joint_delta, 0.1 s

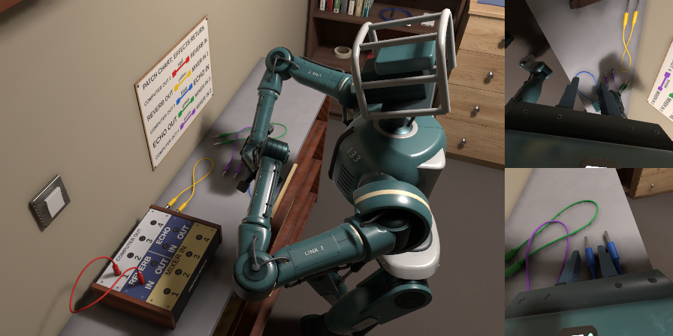R joints 96 31 -132 110 81 -107 -1, 355 -318 18, -14 -81 -57, -99 17 0, 32. L joints 86 32 -73 128 78 -83 139, 367 10 181, 28 -37 -89, 63 -63 46, 36. Torso joints 372. Base. Camera 262 885 1078, 9 -72 -69, -99 -11 -1

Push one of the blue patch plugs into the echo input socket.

R495498499496496503501500 B500500500
